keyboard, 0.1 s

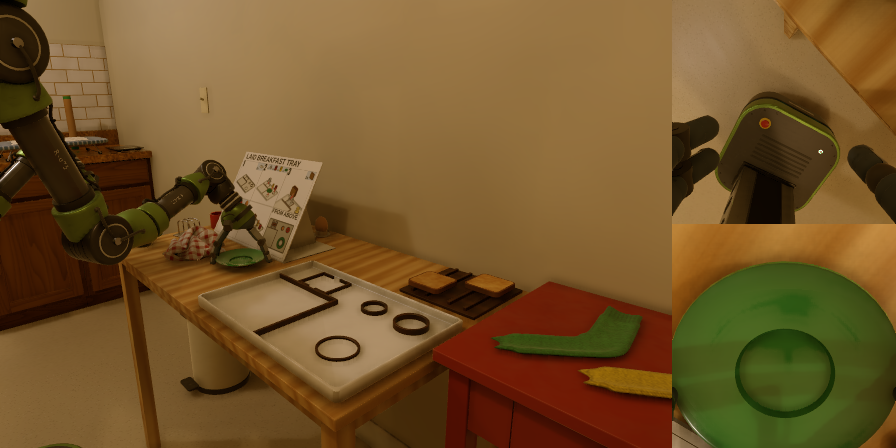R -268 420 1186, 0 100 0, -100 0 5, 126, tips 0 -77 144, 12 75 146, -12 74 146. L -712 330 1245, 0 100 0, 99 0 -16, 84, tips 0 51 145, 12 -50 147, -12 -50 147. Base. Camera 1201, 0 27 96, 100 2 0

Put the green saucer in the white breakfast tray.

R> r1 x7
